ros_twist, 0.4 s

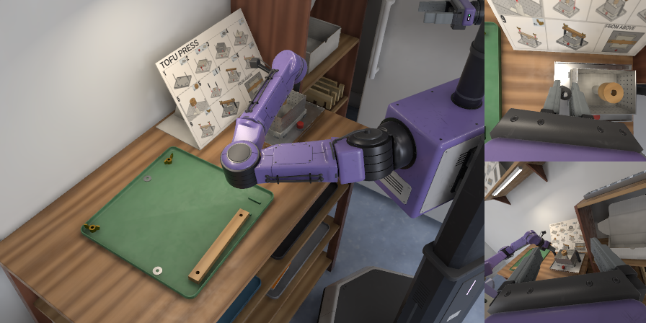R 404 -208 379, 60 80 -7, 78 -60 -18, 94. L 517 266 133, 44 14 -89, 30 -95 0, 21. Base. Camera -496 880 1055, 63 -34 -70, -47 -88 0

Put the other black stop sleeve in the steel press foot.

right_twist: {linear: {x: 0.000, y: 0.000, z: 0.000}, angular: {x: 0.00, y: 0.00, z: 0.00}}
right_gripper: {position: 0.094}
left_twist: {linear: {x: 0.000, y: 0.000, z: -0.032}, angular: {x: 0.01, y: 0.02, z: 0.00}}
left_gripper: {position: 0.032}
cmd_vel: {linear: {x: 0.000, y: 0.000}, angular: {z: 0.000}}
